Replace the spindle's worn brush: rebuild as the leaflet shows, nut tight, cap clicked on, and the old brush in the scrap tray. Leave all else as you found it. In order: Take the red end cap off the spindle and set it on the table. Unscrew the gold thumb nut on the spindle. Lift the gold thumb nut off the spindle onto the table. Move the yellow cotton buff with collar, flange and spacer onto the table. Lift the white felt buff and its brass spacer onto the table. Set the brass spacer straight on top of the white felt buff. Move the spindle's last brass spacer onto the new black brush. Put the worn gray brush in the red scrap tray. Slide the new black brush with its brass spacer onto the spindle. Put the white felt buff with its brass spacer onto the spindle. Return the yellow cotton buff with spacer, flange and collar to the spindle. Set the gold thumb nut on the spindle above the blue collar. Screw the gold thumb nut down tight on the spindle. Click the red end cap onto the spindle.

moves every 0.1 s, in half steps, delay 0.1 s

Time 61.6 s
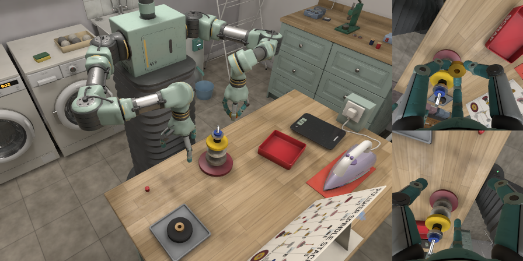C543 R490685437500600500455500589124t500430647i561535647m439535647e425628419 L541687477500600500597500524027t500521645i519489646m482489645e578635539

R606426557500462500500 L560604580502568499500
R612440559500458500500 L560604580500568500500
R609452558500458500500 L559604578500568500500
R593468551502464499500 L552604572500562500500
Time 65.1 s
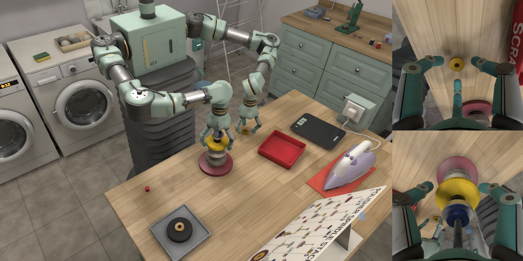C543 R520698452500600500424500565094t500442647i544526646m452528647e454635430 L558723500500600500590500456058t500537646i532481646m468481646e583648564

Rt500504500i495497500m504498500
Rt500504500i500500501m504497500
Rt500504500i501500500m504497500
Rt500504500m504497500
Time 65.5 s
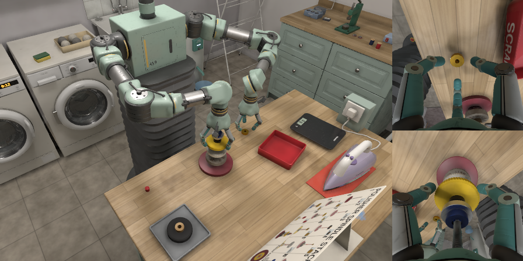C543 R520698452500600500424500565087t500447646i544525647m456525647e454635430 L558721500500600500590500456057t500537646i531482647m469482647e583647564

Rt500505500m501500500
Rt500505500
Ri494497500m506497500
Rt500510499i484492498m515491498
Rt500516498i477487496m523486495
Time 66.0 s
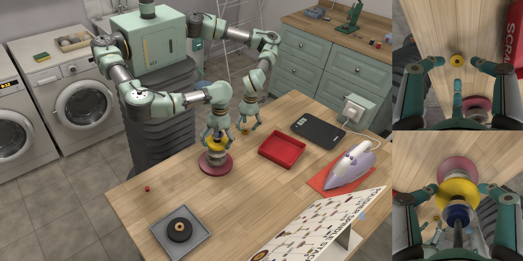C543 R520698452500600500424500565083t500450647i543525647m458525647e454635430 L559721500500600500590500456057t500537646i531482647m469482647e583647564

Rt500517497i477487495m523486494
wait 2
L496496500
L495496498
hold
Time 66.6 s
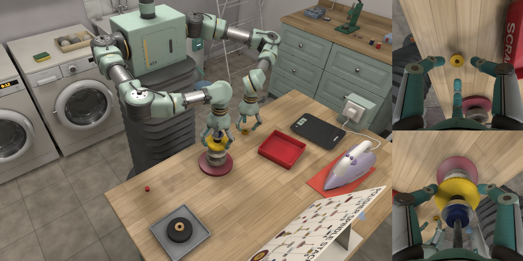C543 R520698452500600500424500565081t500451646i542524647m458524647e454635430 L558721500500600500590500456057t500537646i531482647m469482647e583647564

hold
hold
R496480501 L493490492494510500500
R498458501 L485482484487524499500
R498424501 L477470470473542498500
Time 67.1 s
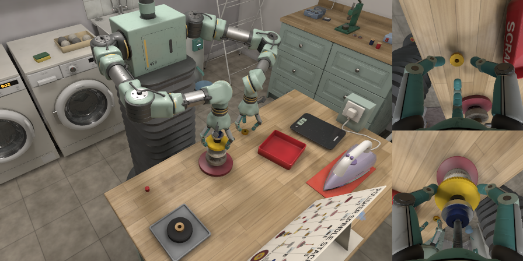C543 R520697452499600500424500565081t500451646i542524647m458524647e454633430 L558720499500600498589499454057t500537646i531482647m469482647e583647564

R498396501 L471462460466558496500
R496372501 L468456452460568497500
R496364500e498418505 L465454449458572497500
R486370493500496500500 L467454449456574498500
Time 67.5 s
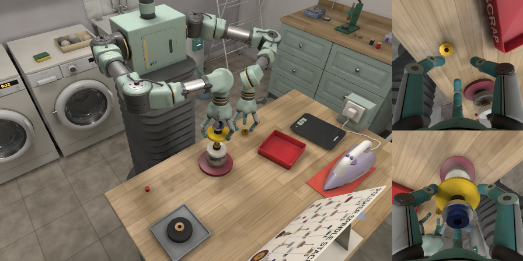C543 R520680452500600500424500565081t500451646i542524647m458524647e453621430 L554714491498598480569487429057t500537646i531482647m469482647e584645567

R475388480500492500500 L466454447455574496500
R448436456500484500500 L466454447455574496500e502496516
R423488436502476499500 L463452446455574496500e502496510
R407538423502468499500 L465452445456574498500e502496506
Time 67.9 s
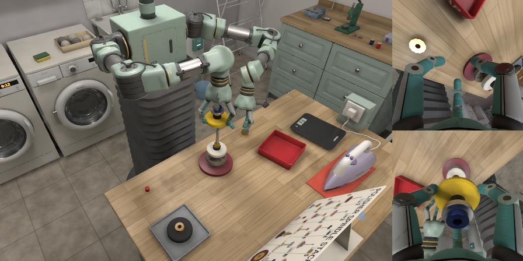C543 R516664448500600499420500561081t500451646i542524647m458524647e446612427 L548707482486590459533465412056t500537646i531482647m469482647e584645570

R409566422500462500500 L467452444456574498500
R416584430500460500500 L469454443456572498500
R426594437500460500500 L470454445454572497500
R427598441500460500500 L470456447454572497500
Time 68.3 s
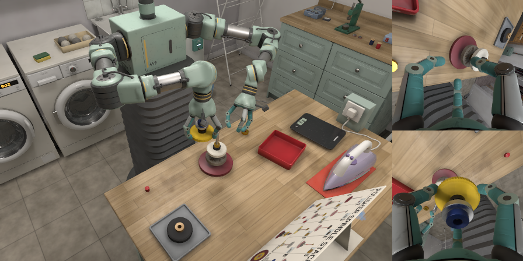C543 R501675435500600500409500542081t500451646i542524647m458524647e430619421 L542699472467578448495443418056t500537646i531482647m469482647e584645569

R430600442500460500500 L471458449456570498500
R430602444498460501500 L474464456465558499500
R436606448500462500500 L479472468473544498500
R446614457500464500500 L484482483484526498500
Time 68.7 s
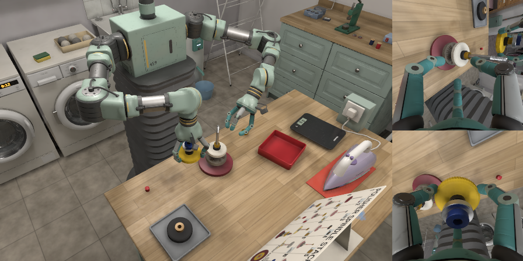C543 R490693425500600500402500520081t500451646i542524647m458524647e419628418 L537692463447566447467426441056t500537646i531482647m469482647e583648563

R459622467500466500500
R473624481498472501500
R483618490497478499500
R492600497
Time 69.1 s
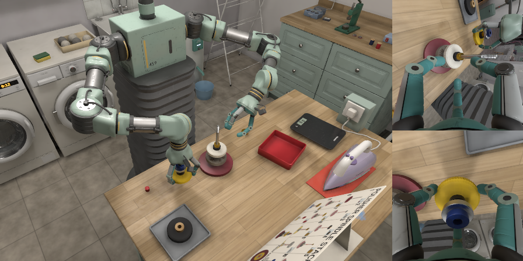C543 R483714419500600500400500501081t500451646i542524647m458524647e415640418 L536691462443564448462424448056t500537646i531482647m469482647e583648562

R496580500499494498500
R498556501
R497538503
R499520503
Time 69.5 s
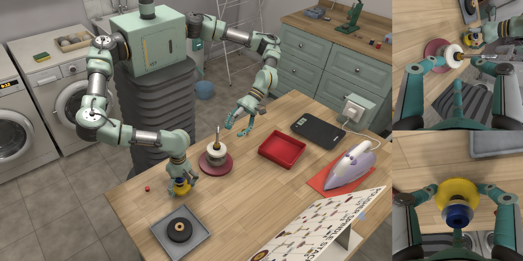C543 R483728418500600500400500497081t500451646i542524647m458524647e416647419 L536691462443564448462424448056t500537646i531482647m469482647e583648562

hold
hold
hold
Rm523488495
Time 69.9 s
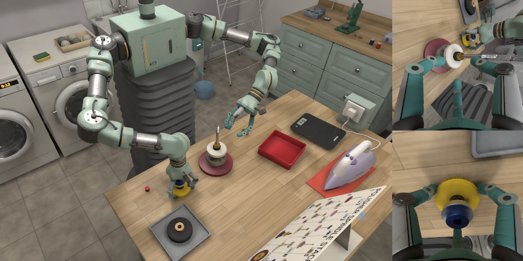C543 R483730418500600500400500497081t500451646i542524646m458524647e416648420 L536691462443564448462424448056t500537646i531482647m469482647e583648562

Lt500512500i508495500m492496500
Lt500515501m490494501
Lt500515500i508495500m490494501
Lt500510501i507496500m490494501
Lt500507501m490494500
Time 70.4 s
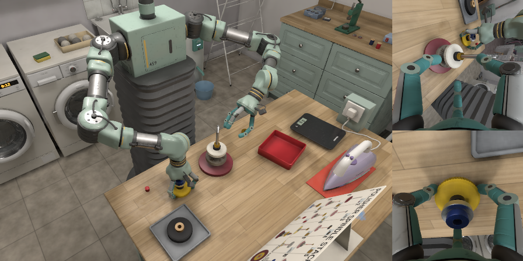C543 R483730418500600500400500497081t500451646i542524646m458524647e416648420 L536691462443564448462424448080t500552647i539477647m459476648e583648562

Lt500505501m489494500
Lt500506501m489494499
Lt500506501m490494499
Lt500506500m492495499
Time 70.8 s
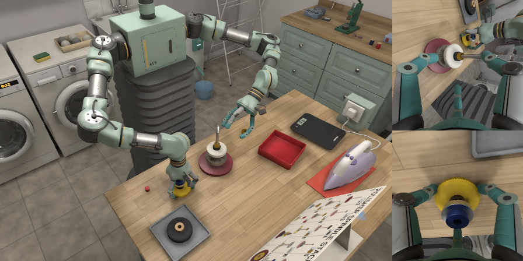C543 R483730418500600500400500497081t500451646i542524646m458524647e416648420 L536691462443564448462424448098t500560648i543475647m446469648e583648562

Lt500506500m494496499
Lt500506500m495497500
Lt500505500m496498500
Lt500505500m496498500
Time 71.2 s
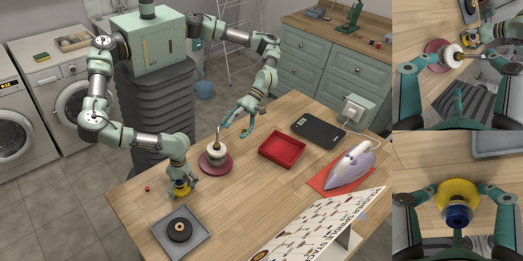C543 R483730418500600500400500497081t500451646i542524646m458524647e416648420 L536691462443564448462424448110t500568648i543475647m438464647e583648562

Lt500505500
Rt500513498i483490497m518491497 L497498499t500505500
Rt500504500i494497500m506497500 L488506492t500505499
Rt500499500i501500500m499500500 L475514480t500506499
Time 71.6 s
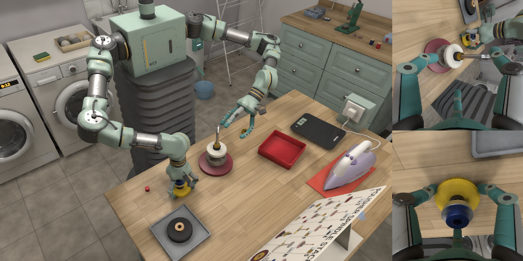C543 R483730418500600500400500497081t500451646i542524646m458524647e416648420 L536691462443564448462424448117t500574648i543475647m435463647e583648561

Rt500498500i502501500m498501500 L459528467t500506499
R496500501t500497500i502501500m498501500 L446536455t500505499
Rt500496500i503502500m497502500 L445540453t500505499
R496496501t500489500i510506500m490506500 L448538456t500506498
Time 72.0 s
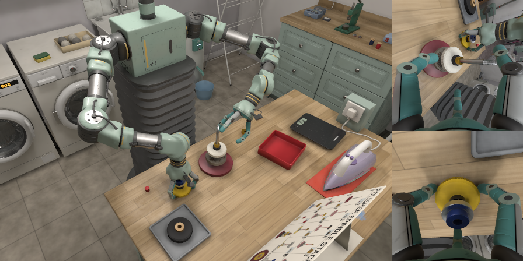C543 R483730418500600500400500497087t500448647i544526647m456525647e416648420 L530696456443564449462424448121t500581647i543475647m435463647e580652553

R499478503t500490500m490506500 L458532465t500506498
R499456503 L466526473t500505498
R501424502 L472522479500498500500
R499404503 L476520484
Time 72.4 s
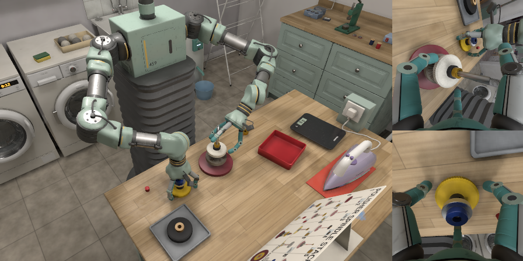C543 R483726418500600500400500497109t500437647i554531647m446531647e415644419 L523702449443564449462424447126t500589644i543475647m435463647e577656546

R499406503
R499426503 Lt500499500
R499456503
L498498501
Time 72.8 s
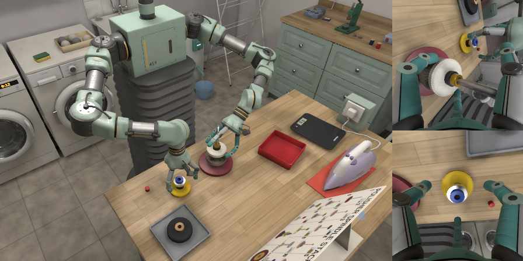C543 R483712418500600500400500497109t500437647i554531647m446531647e414636418 L521704447443564448462424447126t500589644i543475647m435463647e576657544

hold
hold
hold
hold
hold
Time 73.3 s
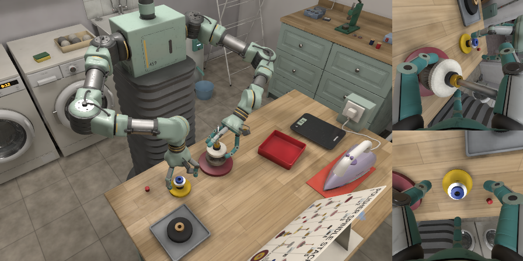C543 R483711418500600500400500497109t500437647i554531647m446531647e414636418 L521704447444564448462424447126t500588644i543475647m435463647e576657544

R501496504 L500496504
hold
R501496504
L500498504
hold
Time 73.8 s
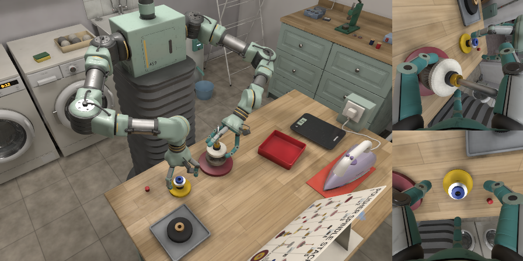C543 R483711419500600500400500497109t500437647i554531647m446531647e414636418 L521704447444564448462424447126t500588644i543475647m435463647e576657545

hold
hold
Li491505500m504502501
hold
Li491505500m504502500
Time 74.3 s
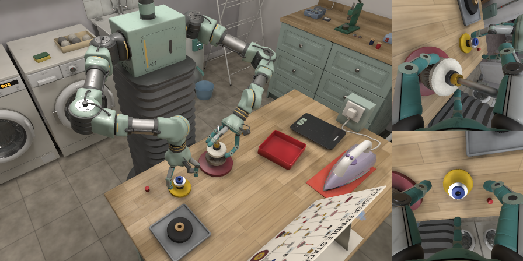C543 R483711419500600500400500497109t500437647i554531647m446531647e414636418 L521704448444564448462424447120t500588644i538478647m438464648e576657545

Li494504499m503502500
Li491505499m503502500
Li490506498m503502500
Lt500501500i490505498
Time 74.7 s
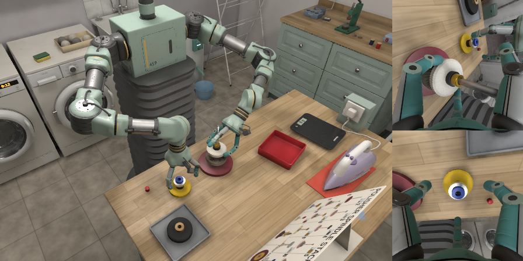C543 R483711419500600500400500497109t500437647i554531647m446531647e414636418 L521704447444564448462424447115t500588644i535481647m441466647e576657545

Li489504498
Li489502498m503502500
Li488500498
Li488499498
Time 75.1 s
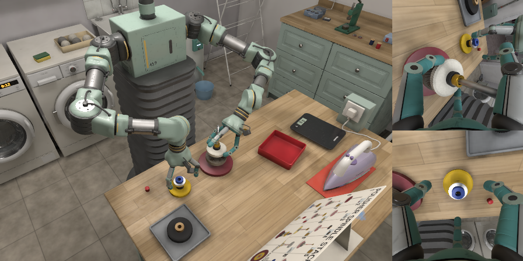C543 R483711419500600500400500497109t500437647i554531647m446531647e414636418 L521704447444564448462424447115t500589644i534482647m440466647e576657545

Lt500501499i488499497
hold
R500496504 L495492504
R503494507502498495500 L495478504
